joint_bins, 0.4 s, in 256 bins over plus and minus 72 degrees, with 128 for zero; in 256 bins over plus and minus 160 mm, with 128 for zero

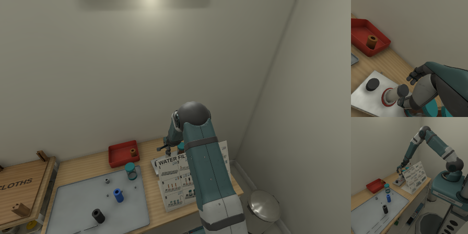R joints 3 49 102 -6 0, 652 -14 151, -3 0 -100, 100 -5 -3, 49, tips 15 16 125, 22 80 125, 4 79 125. Torso joints 756. Base. Camera 22 146 940, 74 -25 -62, -32 -95 0

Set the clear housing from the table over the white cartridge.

122 115 123 152 98 164 128 128 128 128 127 129 128 128 128 128 128 128 128
